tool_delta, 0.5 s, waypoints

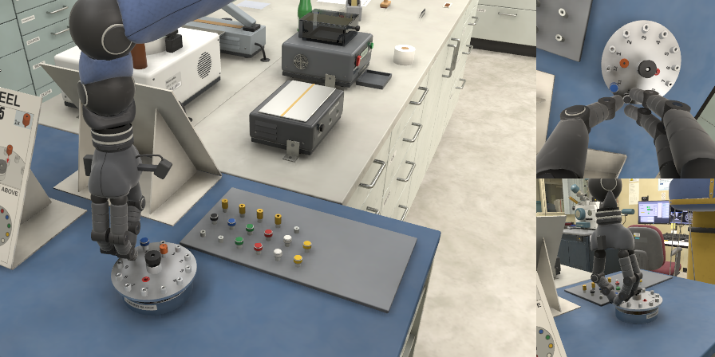R -235 587 706, -2 100 -10, -16 -10 -98, 4, tips 0 -14 176, 15 15 178, -15 9 177. Base. Camera 659, 0 55 84, 100 0 0

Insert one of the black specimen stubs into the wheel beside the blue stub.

R500500500500500500504t500497500i500503500m500503500 B500500500
